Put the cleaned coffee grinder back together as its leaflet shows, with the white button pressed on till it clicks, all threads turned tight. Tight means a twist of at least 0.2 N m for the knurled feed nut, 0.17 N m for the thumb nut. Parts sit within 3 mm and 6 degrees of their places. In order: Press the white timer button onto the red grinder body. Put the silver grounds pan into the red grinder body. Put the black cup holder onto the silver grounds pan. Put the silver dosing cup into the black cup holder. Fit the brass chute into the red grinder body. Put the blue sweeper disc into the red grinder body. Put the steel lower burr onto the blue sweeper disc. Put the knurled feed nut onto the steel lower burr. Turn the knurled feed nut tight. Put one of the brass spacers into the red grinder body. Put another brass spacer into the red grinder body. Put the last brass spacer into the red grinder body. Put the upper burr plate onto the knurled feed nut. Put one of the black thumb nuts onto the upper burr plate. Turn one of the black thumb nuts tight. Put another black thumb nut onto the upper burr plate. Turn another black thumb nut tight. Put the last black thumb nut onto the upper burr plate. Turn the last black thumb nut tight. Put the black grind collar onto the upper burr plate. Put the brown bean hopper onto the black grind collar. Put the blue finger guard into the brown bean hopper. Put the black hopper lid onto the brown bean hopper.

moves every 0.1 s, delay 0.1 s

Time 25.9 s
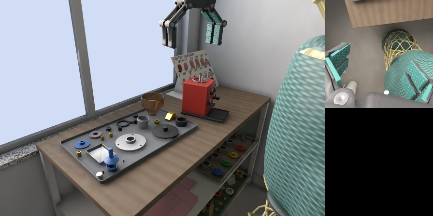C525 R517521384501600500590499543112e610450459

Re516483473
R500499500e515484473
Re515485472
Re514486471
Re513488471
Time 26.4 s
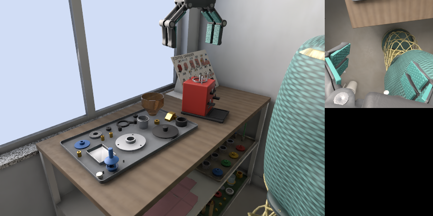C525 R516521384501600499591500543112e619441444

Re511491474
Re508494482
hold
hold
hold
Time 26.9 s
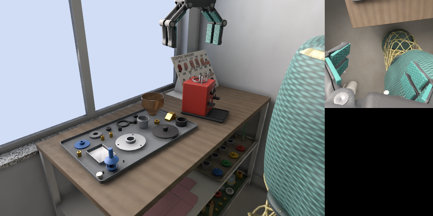C525 R516521384501600499591500542112e623437433

R501498500
R501494500e501495500
R500490500e500489499
R500485500e499484499
R500481499e500481500
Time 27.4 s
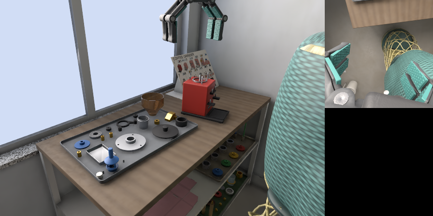C525 R517519385501600499591500542112e624434433

R500477499e500480501
R500475500e501480501
R500477501e501480500
R500480500e500480500
R500480500e500480500
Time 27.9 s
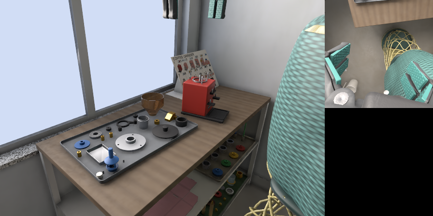C525 R517505384501600499591500542112e624424433

R500480500e500480500
R500481500e500480500
R500480500e500480500
R500480500e500480500
R500479500e500480500
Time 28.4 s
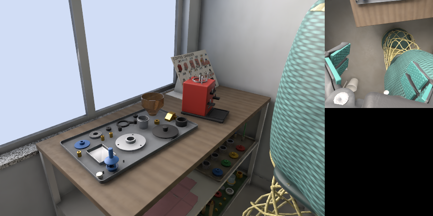C525 R517494384501600499591500542112e624412433

R500480500e500480500
R500480499e500480500
R500481499e499480500
R500481500e500480500
R500480500e500480500
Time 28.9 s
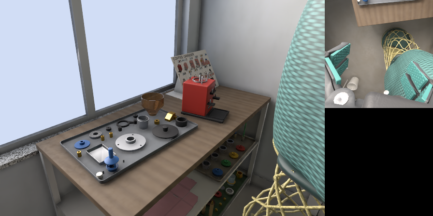C525 R517484384501600499591500542112e624401433

R500480500e500480500
R500480500e500480500
R500480500e500480500
R500479500e500480500
R500481500e500480500
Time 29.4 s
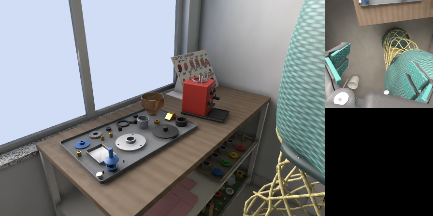C525 R517472384501600499591500542112e624390433

R500482500e500480500
R500484500e499480500
R500488500e499483500
R500493500e499490500
hold
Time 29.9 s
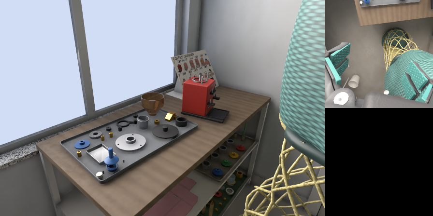C525 R517464384501600499591500542112e624380433

hold
hold
B493500500
B479500500
B467500500
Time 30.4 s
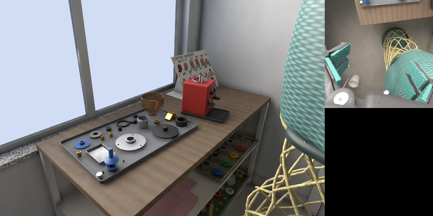C525 R517464384501600499591500542112e624379432

B466500500
B475500499
B488500501
B497500508
B500500519
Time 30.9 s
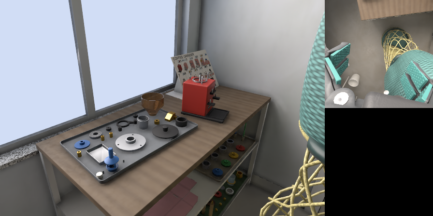C525 R523463370501600500590500543112e630379419

B500500532
R502499493 B500500543
B500500553
B501500561
B501500568
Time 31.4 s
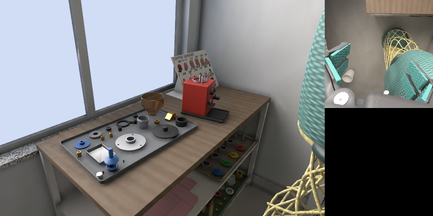C525 R523463353501600500583500556112e622379418

R500500499 B500500573
B500500575
B500500576
B500500575
B500500571
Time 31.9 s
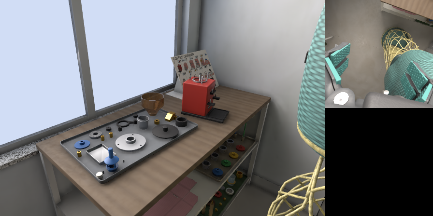C525 R529464323501600500564499577112e606379413

B500500565
B500500558
B500500549
B500500538
B500500527
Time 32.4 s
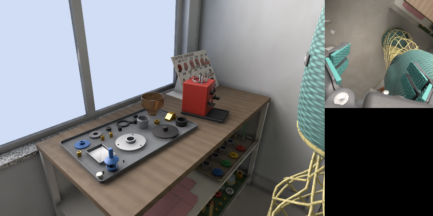C525 R540464301501600500545499589112e595379406

R500499501 B500500515
R500499501
hold
R500500501
hold
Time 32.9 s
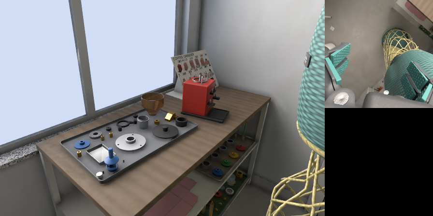C525 R542463298501600500542500591112e592379404

hold
hold
R502508512500501500500e488503517
R504517526500502500500e475508536
R503524537500506500500e469512547
R503528543500510500493e467516551
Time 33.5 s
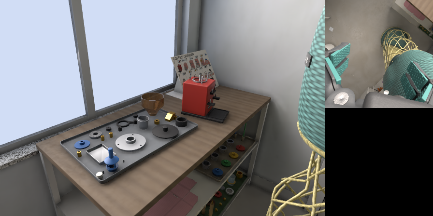C525 R543467303501600500543499590112e587380412

R504530543500511500500e466520553
R504531541500511499487e465524552
R502532542500512499500e468526549
R500533542500513500493e484518541
R499533542500513500500e500508531
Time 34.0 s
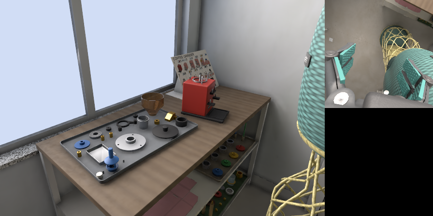C525 R545484327501600499561500579098e569392440

R499533540501512500494e507502526
R497534539501512500500e508502522
R493535539500513500493e508502520
R491535538500514500500e506502518
R490536537501514500492e504503514
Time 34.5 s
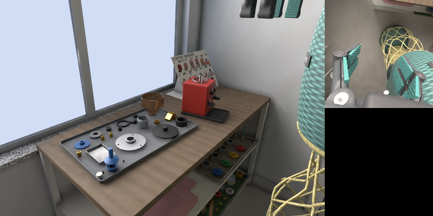C525 R543503349501600499578500562077e571395455

R489537535501514500500e502503511
R487537534500514500493e500503509
R484537533500514500500
R481538532501514501492
R479538530501514501500
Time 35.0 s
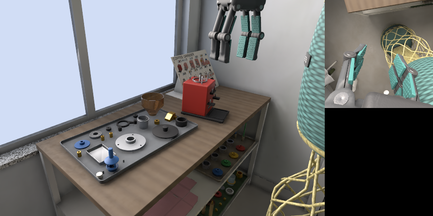C525 R536524369501600499592499538061e571398462

R478538528500515501493e488507495
R476539526500515501500e485507491
R473539524501514501492e481510489
R471538522501514500500e478513488
R469538519500515500496
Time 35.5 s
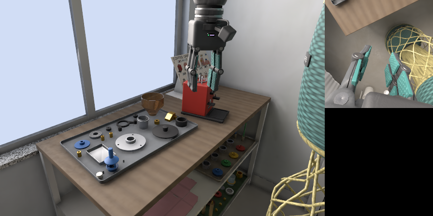C525 R523546384501600499599499511036e562403460

R467538517501515501500
R465538516501514501500
R464537513500514501500e473522485
R462537511500514501500e473523484
R461536509501514501500e472526486
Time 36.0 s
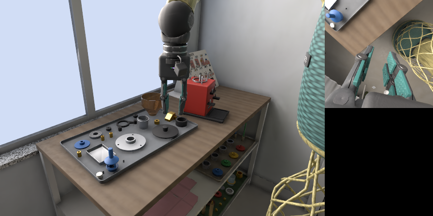C525 R505568394501600499599499483032e548415456

R460535507501513502500e473528488
R459534506501513502500e474530488
R459534504500513501500e474532488
R457533502500513501500
R457533500500512501500
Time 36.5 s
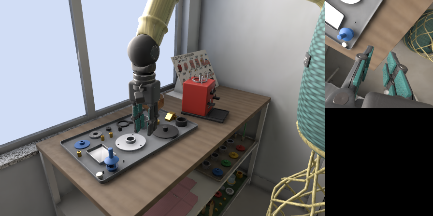C525 R484587398501600499591499459032e532432451

R457533498500512501500
R456532498501512501500e479538485
R456532497501511502500e480539483
R457532494500511502500e481542485
R459535494500509501500e482546486
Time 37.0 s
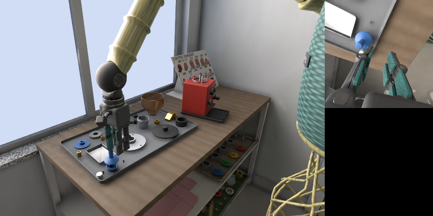C525 R461606398501600500579499439032e520455446

R465537495500506501500e484546486
R477544494
R486538496
R494519498
R500507499
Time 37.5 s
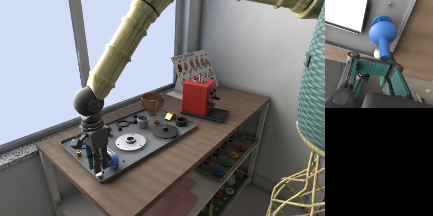C525 R445623396502600501573499431018e513476441

hold
R500506500
R500507500499500501505
R500508499
R499509498
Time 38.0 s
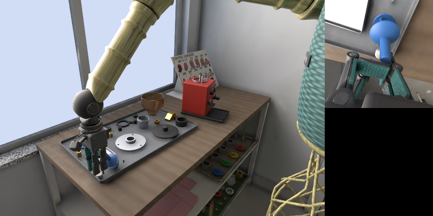C525 R445624396501600502573501431017e513477439

R498511498
R498512498e500513509
R500512498e500515513
R500500501500500500500e500498498
hold
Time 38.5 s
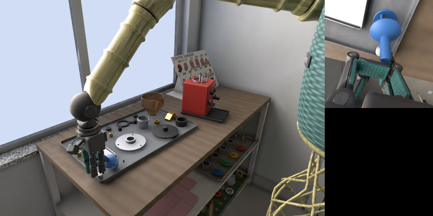C525 R443625394501600502573501431017e512480440

hold
hold
hold
hold
R500492499
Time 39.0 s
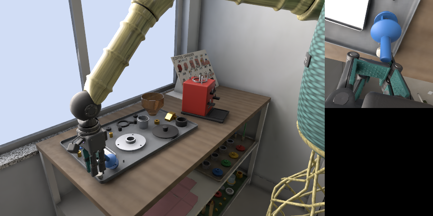C525 R443624395501600503572501431017e512478438

R501483500
R505481504
R508485507
R505492505
hold
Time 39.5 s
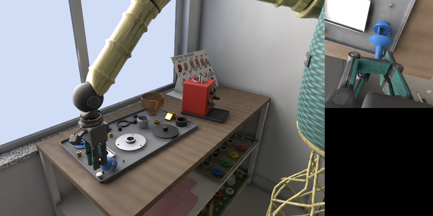C525 R446618397500600502573501431020e514472441

hold
hold
hold
R501500500
R501500500500502500500
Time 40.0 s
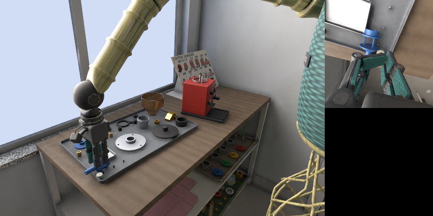C525 R446617397501600502573501431024e514471442

R500499500500507500500
R500497499500511500500
R500496499500514500500e500498499
R499496499500517501500e501499504
R499497499500518501500e500499500
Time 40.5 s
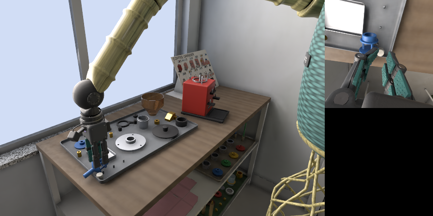C525 R446616397501600502561501421029e514470441

R500497499500518500500
R500496498500518500500e501500504
R499496498500519501500
R499498500500519501500
R499499499500518500500e500498496
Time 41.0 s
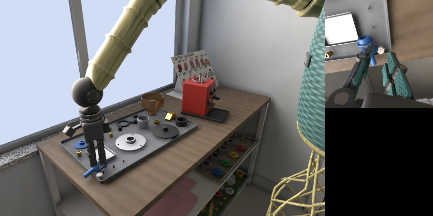C525 R446614396501600502533502406031e515469442

R500500498500518500500e500504505
R500501499500518500500
R499501500500518501500
R499501498500519501500e500503503
R500501497500519500500
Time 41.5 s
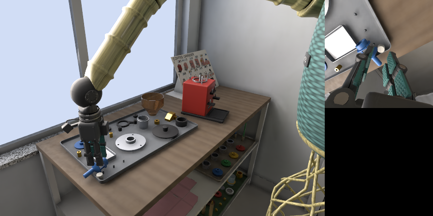C525 R445614396501600502495502400031e514469440

R499503499499518500500
R499503500500518501500
R500503499500518501500e499504501
R500502498500518500500e500506506
R499503499500518500500
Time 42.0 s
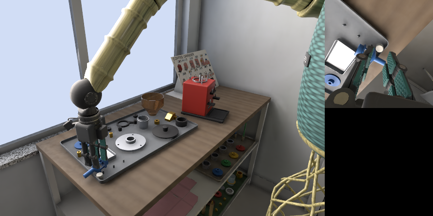C525 R445615395501600502463502407031e514471441

R499503499500519501500
R500503498500519501500e499504501
R500502498500518500500
R500503500500518500500
R499503500500518501500e499504501
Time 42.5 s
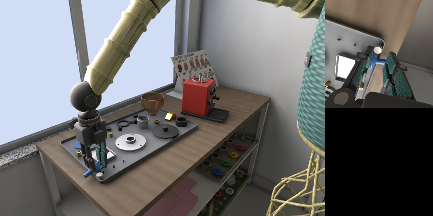C525 R444617394501600501430502428031e514473441

R499503498500518501500e500507507
R500503499500518500500
R500503499500518500500
R499504498500519501500e499503498
R499504498500519501500e499507504
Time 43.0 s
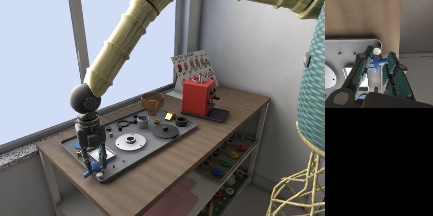C525 R444619394501600501410501457031e513474440

R500504500500518500500
R500503500500518500500
R499503498500518501500e499502497
R499503498500518501500e499506503
R500504500500518500500
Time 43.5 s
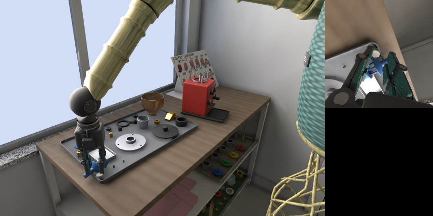C525 R444621393500600501400501491031e513476440

R500504500500519500500
R500503498500519500500
R500503498500518500500
R500504500500518501500
R500504501500518501500
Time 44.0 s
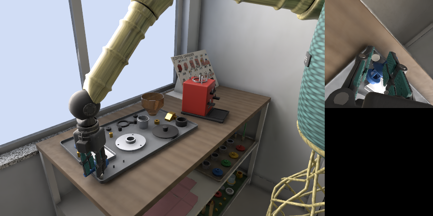C525 R443623393501600501404501527031e512477437

R500503500500518500500
R501504500500518500500
R501506501500517500500
R502507501500516500500
R503508501500514499500
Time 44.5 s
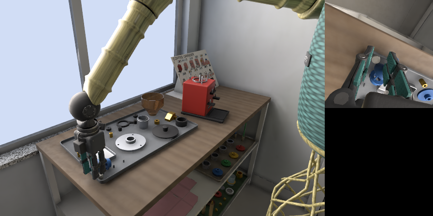C525 R443624393500600501416499555032e512476432

R502507501500510499500
hold
R500499500
hold
hold
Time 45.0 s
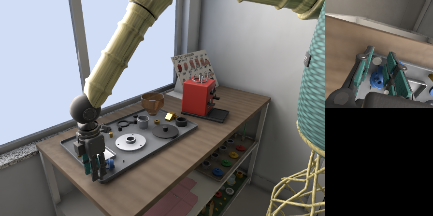C525 R443626393500600502427499569031e512477430

R500501500
R500502499
R500504499499501500500
R500505500
R500505501500500500500
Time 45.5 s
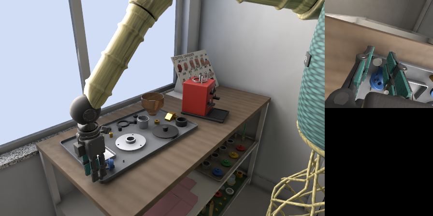C525 R443627393501600502427499569031e511478430

R500505500
R500505499
R500505500
R500504500
hold
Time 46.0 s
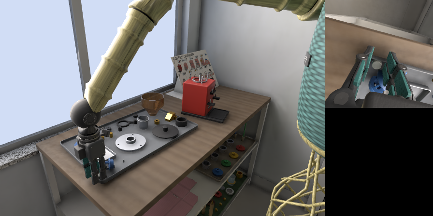C525 R443630393501600501428500569031e511480430

hold
R500499500500500500480
hold
hold
hold
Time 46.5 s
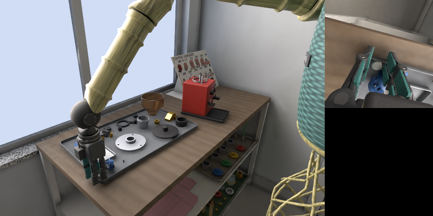C525 R443631393501600501428500569031e511481430

hold
hold
hold
hold
hold
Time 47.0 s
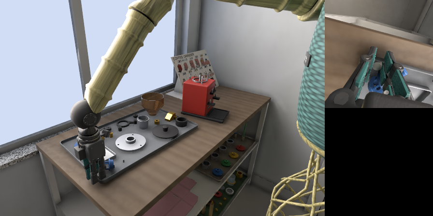C525 R443631393501600501428500569020e511481430

R501500500
hold
R500500500
hold
R500496500
R500486500
R502474502
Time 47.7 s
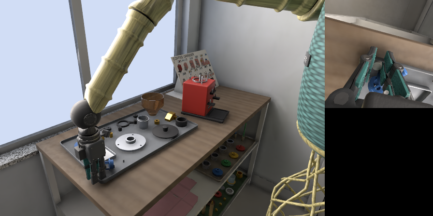C525 R443630393501600501428500569020e511480430

R505462506
R508454512500498500500
R513453518500492499500
R517458525500486499500e517460528
R521466532500481499500e519465534
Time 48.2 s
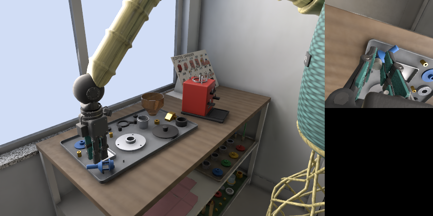C525 R447610398500600502424499565020e516461437

R525473536500478498500
R526480539500477498500
R526486541500476499500
R527488541500475499500
R527488540500476499500
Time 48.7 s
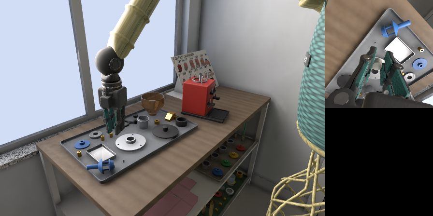C525 R458596416500600501406500534020e527446458

R527488539500476499500
R527489539501476499500
R527489539501476499500
R526488539500476499500
R526488540500476499500
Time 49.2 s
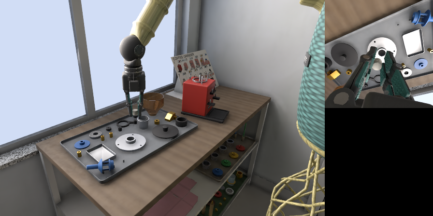C525 R474589440500600502401500483020e542441481

R527489540500476499500
R527489539500476499500
R526488539501477499500e537496534
R526488539501477499500e538497532
R526488538500476499500e541499533
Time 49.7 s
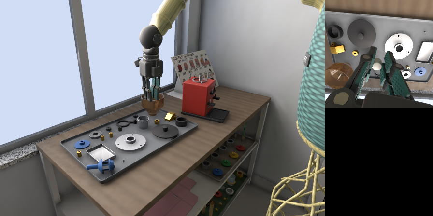C525 R488584460500600501417501444020e562439504

R527489539500476499500
R527489539500476499500
R526488539500476500500
R526489539501476500500
R526488539501476499500
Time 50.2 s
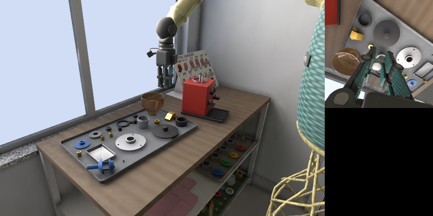C525 R504576484499600501454500411020e587440522

R526488539501476499500
R526489539500476499500
R526489539500476499500
R526488539500476499500
R526488538501476499500
